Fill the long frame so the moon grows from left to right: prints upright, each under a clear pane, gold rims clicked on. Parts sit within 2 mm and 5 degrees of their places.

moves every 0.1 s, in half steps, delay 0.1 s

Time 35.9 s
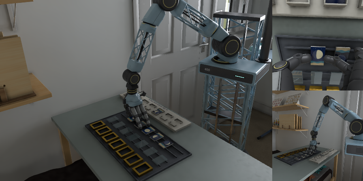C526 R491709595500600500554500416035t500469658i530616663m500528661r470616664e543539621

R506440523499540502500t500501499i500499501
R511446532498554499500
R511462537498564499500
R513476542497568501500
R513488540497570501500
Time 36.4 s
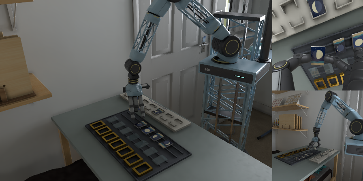C526 R494697603498600498508498400035t500469658i530616664m500528661r470616664e551529623

R513496540499568502500
R513500540499568502500
R513500540499568502500e513492482
R513498540499568502500
R513500540499568502500
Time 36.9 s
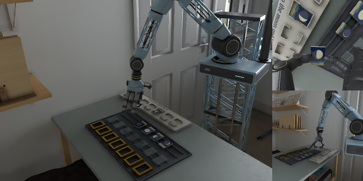C526 R497696614496600498447496415035t500469658i530616664m500528661r470616664e555526620

R512500539501568503500
R513500540501568503500
R513500538501568503500
R513500540501568503500
R512500539501568503500
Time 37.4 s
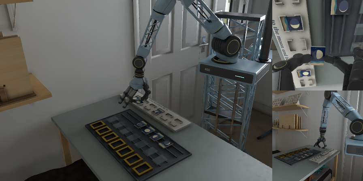C526 R500696624493600501407494463035t500469658i530616664m500528661r470616664e557525616

R514500538504568502500
R514500538504568502500
R513500538504568502500
R511500541504570502500
R512500539504568502500
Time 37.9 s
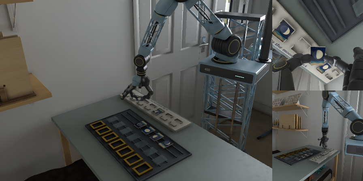C526 R504696635494600507404493526035t500469658i530616664m500528661r470616664e559527608

R513502538504568502500
R512506539504568502500e496526458
R512512535504560502500e490530462
R508516529502550501500e486530471
R505522521502536501500
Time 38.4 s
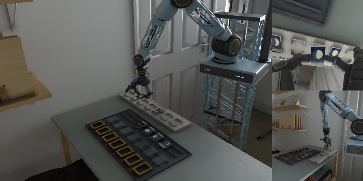C526 R506699644499599511433491574035t500469658i530616664m500528661r470616664e557533599

R503526513503522499500
R503524504
R502518501500502500500
R501510503
hold
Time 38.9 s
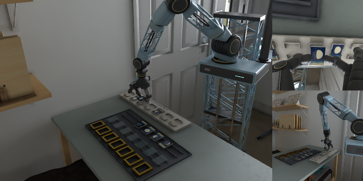C526 R507704646500599512442490581035t500469658i530616664m500528661r470616664e553538598

R501500498
hold
hold
hold
R501512498500502500500
R503524499
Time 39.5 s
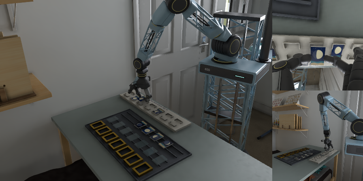C526 R507705645500599512442490581035t500469658i530616664m500528661r470616664e553538598

R503524499
R503516499
R500506496
R496504494499500502500
R497506496493500505500
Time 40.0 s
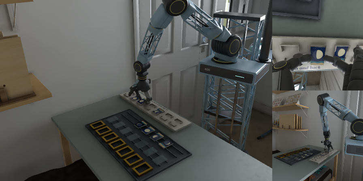C526 R507709645500599512442490581035t500469658i530616664m500528661r470616664e551540599

R502510501487500509500e483476579
R503510504487500507500e485480575
R502508501491500504500e488490552
R500504500e493496528
Re496500512
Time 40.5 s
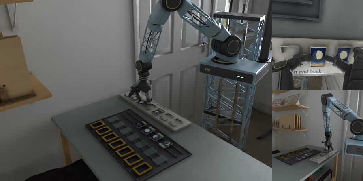C526 R507711645495600504442494581035t500470658i530616664m500529661r470616664e548537611

hold
R501500498
hold
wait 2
R500498500m500499500
R500490500t500499500m500501500
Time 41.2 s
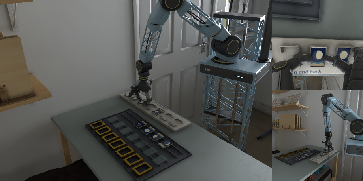C526 R507711645495600504442494582035t500470658i530616664m500529661r470616664e547537613

R500480496
R500464482t500498500m500502500
R496452462t500496500i500504497m500504499r500504497
R493450429499500497500t500497500i500506495m500503499r500506495
R492460404499502497500i500507494r500507494
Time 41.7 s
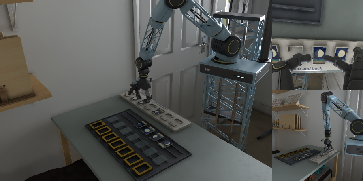C526 R507704641495600503442494582039t500468658i530616664m500530661r470616664e553533607

R489472387499502497500i500506495
R488482380499500497500r500504497
R489490378497500496500
R487498377
R488504380
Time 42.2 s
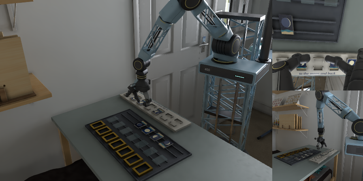C526 R504697609498600502443497582043t500466657i530624657m500532660r470625657e568534582

R489510383496500498500
R491516393496502498500
R491522411e513536451
R494528437498500499500e504534464
R496530462
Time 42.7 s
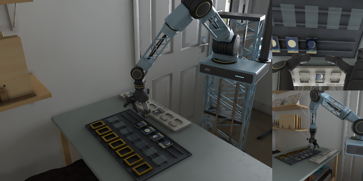C526 R502701581500600501444499583043t500466657i530624657m500532660r470625657e574543568

R498524486
R500516496
R500508500
hold
R499500502
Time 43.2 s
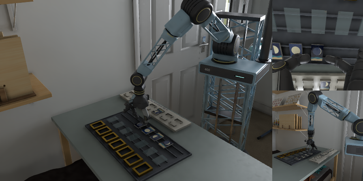C526 R502706578500600500444500583043t500466657i530624657m500532660r470625657e572545567

hold
hold
R504516500
R509530500
R507534499
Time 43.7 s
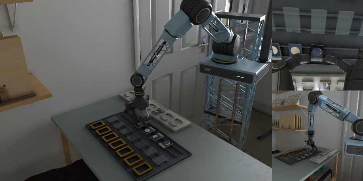C526 R503709578500600500444500583043t500466657i530624657m500532660r470625657e571547567

R503524499
R500514500
hold
R500502500
hold
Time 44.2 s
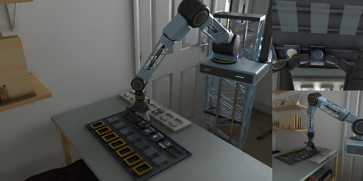C526 R503712578500600500444500583043t500466657i530624657m500532660r470625657e569549567

hold
Rt500504500m500497500
Rt500506500m500495500
hold
Rt500504500m500495500
Rt500499500m500499500
Ri500497503m500498499r500498502
Ri500495504r500496503
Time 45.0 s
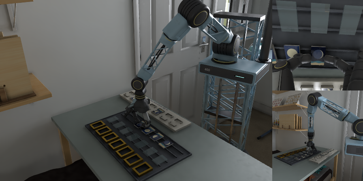C526 R503712578500600500444500583036t500470658i530624657m500529660r470624657e569549567

R500498500t500501499m500498499r500496503
R500496500r500497502
R500492500i500496503r500495504
R512478499t500501500
R527454500
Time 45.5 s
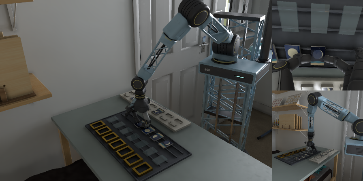C526 R503711578500600500444500583036t500469658i530618662m500528660r470618662e569549567

R554438500503498499500
R580440500507498499500i500499501
R602454497507498499500e592448481
R613468498509500500500m500498500e590456480
R617484498510500498500e585466482
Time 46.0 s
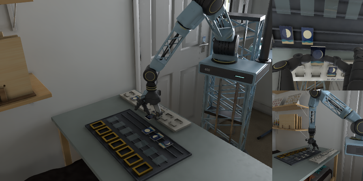C526 R525697578499600504443496582036t500469658i530616664m500528660r470616664e590533565

R619498499510498498500e579476481
R612508500508498497500e568486480
R598514500507498499500
R574520499505498498500
R548524497
